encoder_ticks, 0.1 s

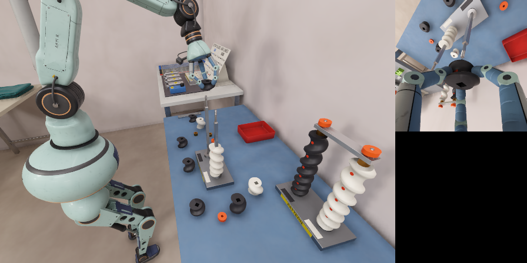R joints 16 11 97 -23 57 -5, 454 -218 388, 5 -39 -92, 100 3 4, 35, tips 0 -25 145, 23 14 145, -21 12 146. Torso joints 269. Base. Camera 78 -774 619, 41 72 -56, 84 -53 -7
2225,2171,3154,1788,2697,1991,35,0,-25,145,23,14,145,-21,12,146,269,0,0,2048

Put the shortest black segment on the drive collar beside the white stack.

2220,2169,3181,1770,2677,2013,20,0,-16,142,12,8,141,-9,4,139,269,0,0,2048
